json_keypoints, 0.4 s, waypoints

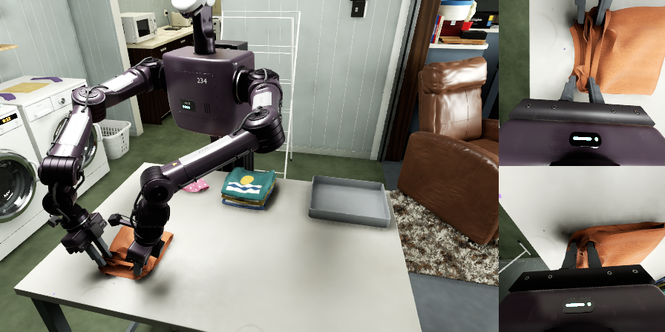R 618 -29 838, -8 32 -94, -98 -22 1, 19. L 597 85 838, 7 -33 -94, -98 -22 1, 24. Base. Camera 1028 622 1513, -78 -37 -51, -42 91 -1
{"right": {"points": [627.5, -67.8, 951.3, 636.8, -24.7, 838.0, 598.9, -33.2, 838.3]}, "left": {"points": [588.9, 125.2, 951.0, 575.8, 80.5, 838.3, 618.4, 89.9, 838.0]}, "base": [0.0, 0.0, 0.000]}

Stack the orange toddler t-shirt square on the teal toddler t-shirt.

{"right": {"points": [634.3, -66.8, 974.4, 668.1, -18.2, 866.8, 618.3, -29.5, 858.6]}, "left": {"points": [596.8, 127.6, 973.3, 598.0, 85.5, 858.0, 648.2, 96.7, 866.2]}}
